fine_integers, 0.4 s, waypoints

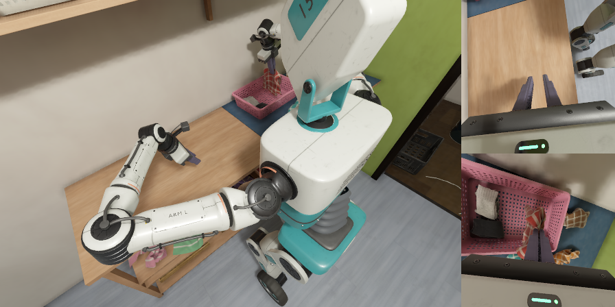R 596 -450 189, 7 -35 -93, 2 -94 35, 3. L 423 218 141, 11 -43 -89, -99 3 -14, 24. Base. Camera -118 419 773, 54 -38 -75, -66 -75 -9
59618,-44998,18918,27811,453,890,255,42260,21838,14056,19590,-20861,5937,2438,0,0,0

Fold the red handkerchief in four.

57693,-43144,25188,29136,1543,1073,0,42259,21829,14069,19594,-20868,5937,2438,0,-2,1
